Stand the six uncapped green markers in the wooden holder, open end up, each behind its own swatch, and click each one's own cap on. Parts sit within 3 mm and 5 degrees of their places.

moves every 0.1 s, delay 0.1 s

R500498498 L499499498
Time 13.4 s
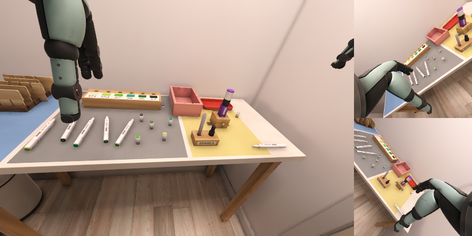C535 R580506303500600500472500596081t513490603i518589604m503590605e622520254 L477518284500600500528500404081t513510603i518411604m503410605e415494237 E482512

R500496497 L499496498e500497498
R500490496501500500500e501491496 L500490497501500500500e502487491
R500484494e502483491 L500484496e503478487
R500479494e504475488 L500478495501500500500e503473486
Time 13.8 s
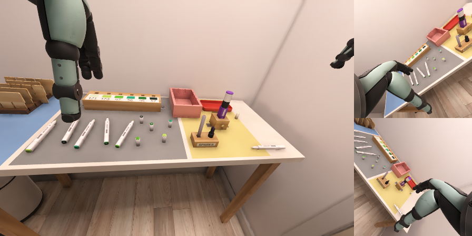C534 R579506304500600500472500596081t513490603i518589604m503590605e622520254 L476518285500600500529501404081t513510603i518411604m503410605e415492235 E482512

R500475495e503470486 L500475496e504470487
R500472496501500500500e502466484 L500472497e505470487
R499474498e501467485 L499474499e505473490
R499477499e502470487 L499478500e504476492
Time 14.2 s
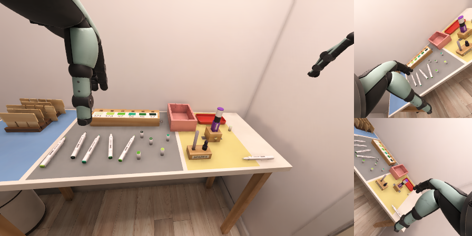C530 R576509312500600501471499596081t513490603i518589604m503590605e620520258 L473521293499600501529501404081t513510603i518411604m503410605e415493236 E482512

R499479500e502471487 L499480500e503477493
R500479499e502470487 L499479499501500500500e503477493
R500478498e501469486 L499478498e503477493
R499479498e501470487 L499480498e503478494
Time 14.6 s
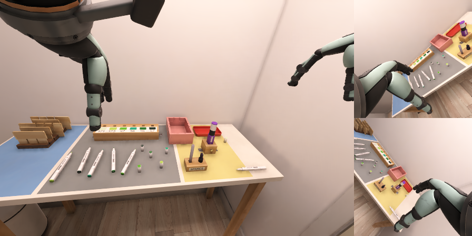C527 R574514320500600501470499595081t513490603i518589604m503590605e618520259 L471525301499600501530501405081t513510603i518411604m503410605e414496239 E482512

R499479499e500469487 L499480499e503479495
R499481499e500470488 L499481500e503479496
R499479499e499468487 L499480500e504479496
R499478499e497467487 L499479499e504478495
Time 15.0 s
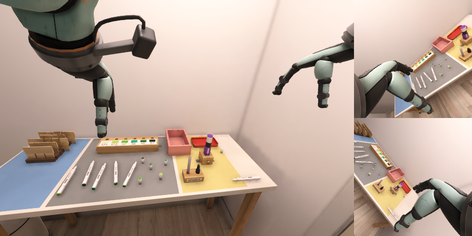C523 R571517328500600501470499595081t513490603i518589604m503590605e616519261 L468529308499600501530501405081t513510603i518411604m503410605e414498244 E482512

R499480499500500500500e497468488 L499480499500500500500e504479496
R499480499e497469489 L499480499e504480497
R499480500e496468489 L499481500e503480497
R499481500e496468489 L498481500e503480497
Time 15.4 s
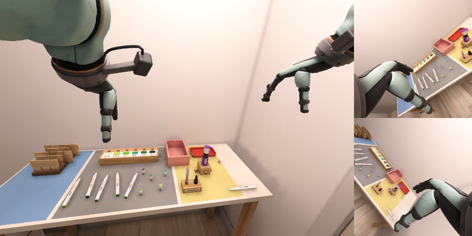C521 R569521335500600501470499595081t513490603i518589604m503590605e613516263 L466533315499600501530501405081t513510603i518411604m503410605e413500248 E482512

R499481500500500500500e495468490 L498481500500500500500e503480497
R499484500e496470491 L499484500499500499500e503481498
R498489500500500500500e497476493 L499489500e502485499
R498494500e497486497 Le501493500
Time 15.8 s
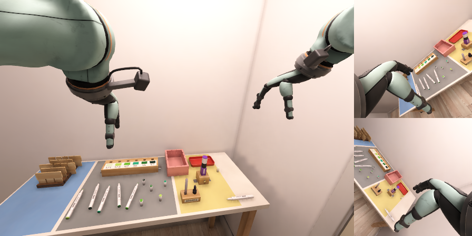C518 R567525342500600500470500595081t513490603i518589604m503590605e609514264 L464537321500600500531500405081t513510603i518411604m503410605e413503252 E482512

R499498500 L498499500
hold
hold
R499497497500500500500
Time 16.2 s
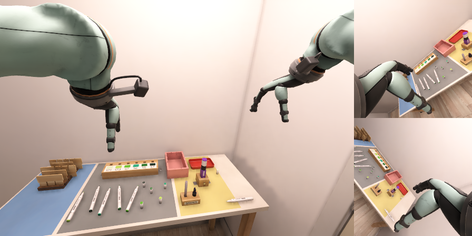C518 R567526342500600500470500595081t513490603i518589604m503590605e609514264 L464538321500600500531500405081t513510603i518411604m503410605e412503252 E482512

hold
B503501499
B509505497
B518509495
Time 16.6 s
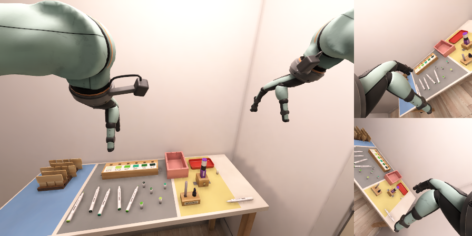C518 R566526342500600500470500595081t513490603i518589604m503590605e608514265 L463537322500600500531500405081t513510603i518411604m503410605e411503253 E482512

B527513493
B535516491
B541519488
R498498502 B547522486
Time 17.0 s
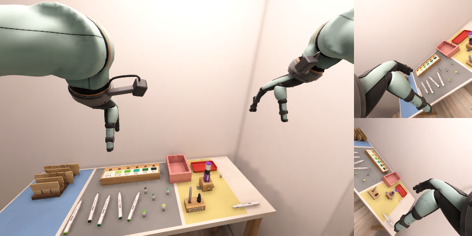C518 R566526342500600500470500595081t513490603i518589604m503590605e608513265 L463538322500600500531500405081t513510603i518411604m503410605e412503252 E482512

B553525485
B557527485
B559528484
B561528483
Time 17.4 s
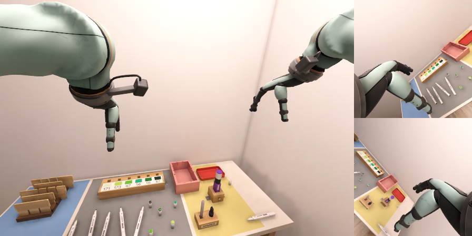C518 R566526343500600500470500595081t513490603i518589604m503590605e608513264 L463538322500600500531500405081t513510603i518411604m503410605e412503252 E482512

B562528483
B561528483
B558527483
B555526485
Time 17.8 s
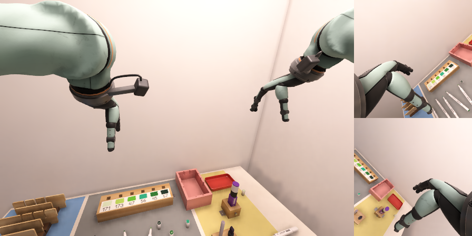C518 R567526342500600500470500595081t513490603i518589604m503590605e609514263 L464538321500600500531500405081t513510603i518411604m503410605e413503251 E482512

B550524486
B545521487
B538518489
B531515492
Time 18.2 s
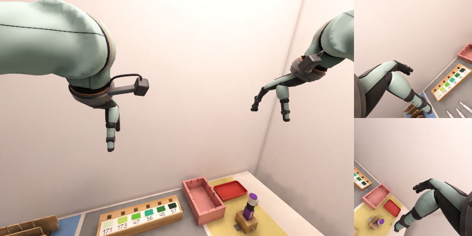C518 R567525342500600500470500595081t513490603i518589604m503590605e610514263 L464538321500600500531500405081t513510603i518411604m503410605e413502251 E482512

B523511494
B515507496
hold
hold
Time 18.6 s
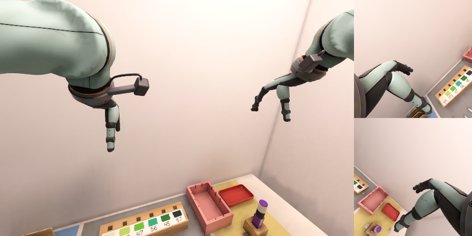C519 R567525341501600500470501595081t513490603i518589604m503590605e610514262 L464538320500600500531500405081t513510603i518411604m503410605e414502250 E482512

hold
hold
hold
hold
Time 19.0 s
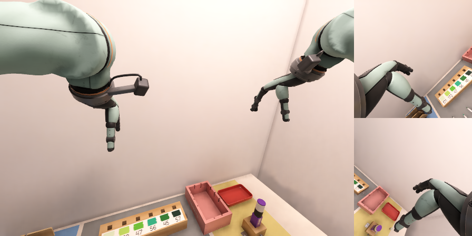C518 R566525342500600500470500595081t513490603i518589604m503590605e608514265 L463537321500600500531500405081t513510603i518411604m503410605e412503252 E482512

hold
hold
hold
hold
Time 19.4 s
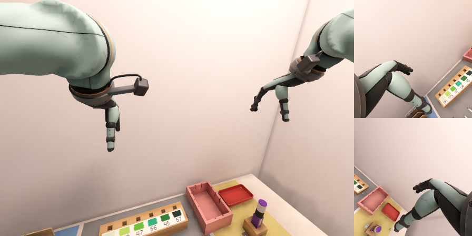C518 R567525342500600500470500595081t513490603i518589604m503590605e609514264 L464537321500600500531500405081t513510603i518411604m503410605e413503252 E482512

E501501
E506516
E517544
E531577
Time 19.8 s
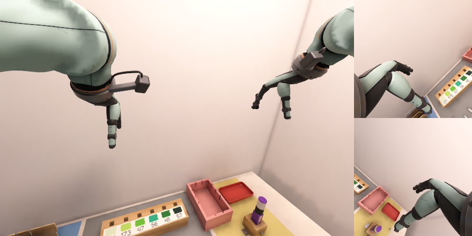C522 R569524341500600500472500596081t513490603i518589604m503590605e610512261 L466536322500600500528500404081t513510603i518411604m503410605e413501254 E483516

E542606
E548621
E548620
E541603
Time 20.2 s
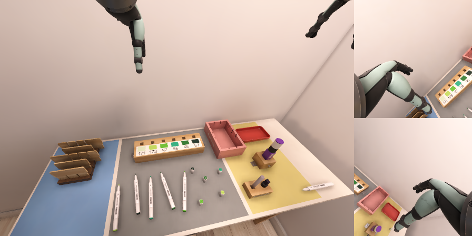C550 R589513329500600500490500600081t513490603i518589604m503590605e614501244 L484525331500600500510500400081t513510603i518411604m503410605e420490273 E494543

E528570
hold
hold
hold
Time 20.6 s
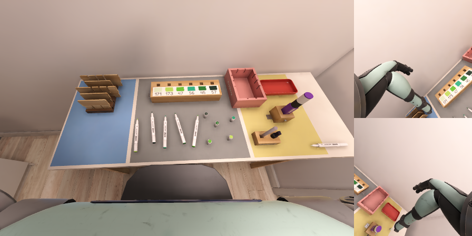C564 R598509324500600500500500600081t513490603i518589604m503590605e615497237 L494521335500600500501500400081t513510603i518411604m503410605e424486284 E500557

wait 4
Lm500501500
Li498500500m500516499
Li497500500m500537488
Li496500500m501547468
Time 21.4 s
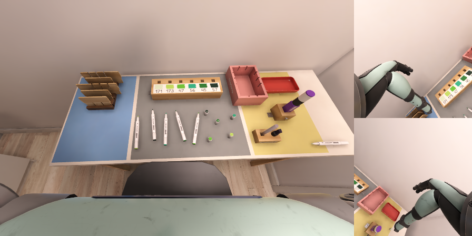C564 R599508324500600500500500600081t513490603i518589604m503590605e615497237 L494520335500600500500500400081t513510603i517411604m503420605e424486284 E500557

Li497500500m502536463
Li498500500m501517472
hold
Lm500502494
